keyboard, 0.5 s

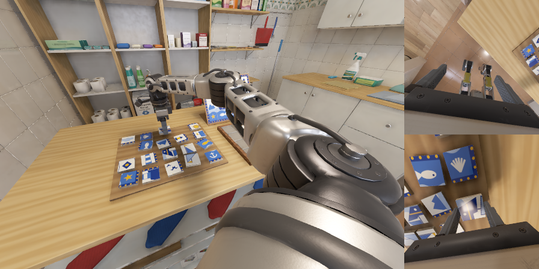R -178 350 538, 0 100 0, -35 0 94, 54. L -354 145 7, 0 100 0, 62 0 79, 110. Base. Head -52 36. Camera 391, 0 58 81, 100 0 0

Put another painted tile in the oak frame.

R> d105 r22 s15 x9
